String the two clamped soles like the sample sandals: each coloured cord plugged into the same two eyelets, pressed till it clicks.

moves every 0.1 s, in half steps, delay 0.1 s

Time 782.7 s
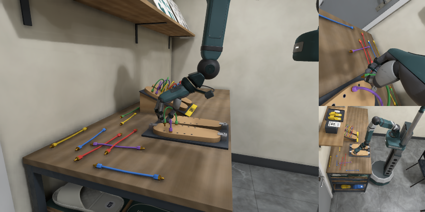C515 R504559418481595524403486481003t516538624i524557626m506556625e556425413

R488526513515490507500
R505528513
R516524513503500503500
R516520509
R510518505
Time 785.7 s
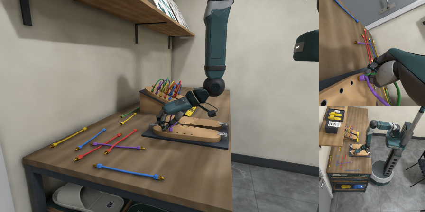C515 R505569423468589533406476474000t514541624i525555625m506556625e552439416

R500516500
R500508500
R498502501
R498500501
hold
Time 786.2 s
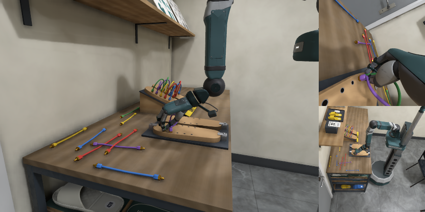C515 R505569423469589533406477474000t515541624i525555625m506556625e552439416

hold
Rt503520492i497491497m500489495
Rt502508497i498498499m500496497
Rt501495500i499504500m500504499
Rt500490500i500507500m500507499
Rt500490501m500507500
Rt501490501i499506501
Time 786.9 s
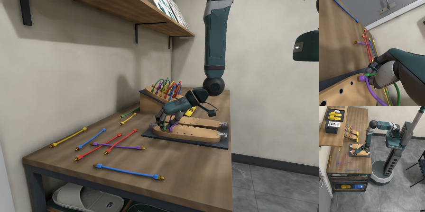C515 R505569423469589533406477474008t514537623i524561625m506561625e552439416

Rt501490501i499502500m500501500
Rt501490501i499500500
R508494497t501489502m500499500
R511478494t500489502i500499500
R512460491497500499500t500489502
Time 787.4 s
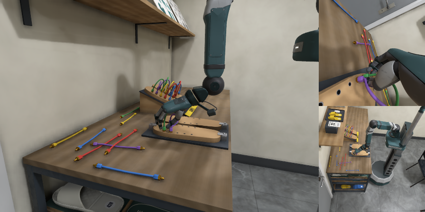C515 R505567423469589533406477474015t516533624i523563625m506563625e552438416

R509446490493504498500t500492501
R501440491487508494500
R492440496482512492500
R485442499479516491500t500502500
R485444501478518491500t500506500
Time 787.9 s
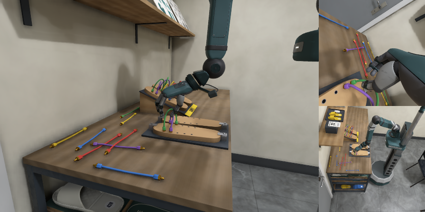C515 R505553421475594525404478483024t515523625i524563625m506563625e557423415

R489456500482514492500t500507499
R496478500
hold
R498500501500500500500t500501500
hold
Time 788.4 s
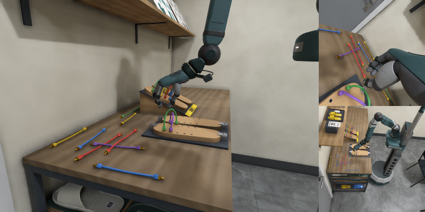C515 R503546420481597517402482493017t515530624i524563625m506563625e563414414

Rt499499501i500502501
Rt499490502i499513503m499492494
Rt500475502i498528502m499482476
Rt500464499i495535498m499482461
Rt501467497i495530496m501489462
Ri494517496m501498474
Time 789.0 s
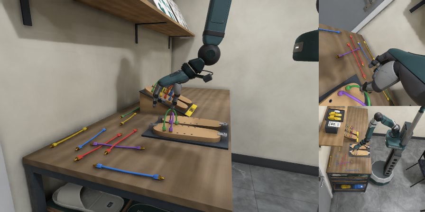C515 R503546420481597517402482493051t515502626i520594627m505543594e562414414

hold
Rt500497499m500501494
hold
R493506494504494500500t499511501i499488501
R480518480513484500500t500516500i500487501
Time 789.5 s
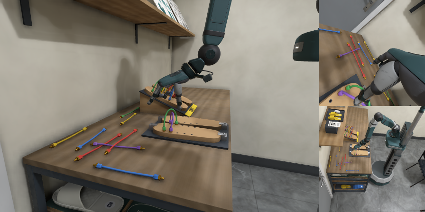C515 R503546420481597517402482493070t515488623i516603625m506544574e562415414

R470526471519476499500t500515498i500488499
R469528467521474499500t500511493i500490490
R468528465519474499500t500512485i500488482
R468528465520474501500t501510485i501490484
R468528465522474501500t501511489i501491491
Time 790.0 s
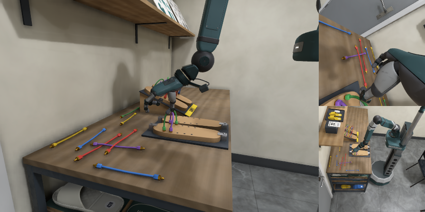C515 R495553413476593529406486469034t516512614i515579613m506544574e557423409

R468528465522474501500t501510496i501494499
R470528464520474501500t500503498i500498499m500500499
R470530464520474501500t500503499i500496500m501500500
R468530465520474503500i500496499
R468532465520474503500t500502500m500500501
